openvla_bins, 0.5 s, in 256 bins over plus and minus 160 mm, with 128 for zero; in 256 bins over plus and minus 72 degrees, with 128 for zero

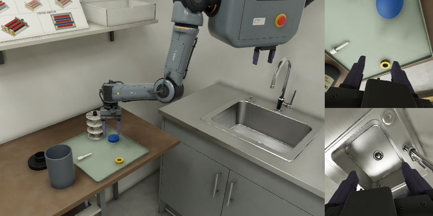R 566 -263 1630, -4 88 47, 93 -14 34, 94. L -246 118 1396, -2 96 29, 99 -1 11, 56. Base. Camera 888, 4 -88 -47

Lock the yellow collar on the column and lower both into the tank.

128 128 128 128 128 128 255 159 205 101 148 90 114 152 128 128 128
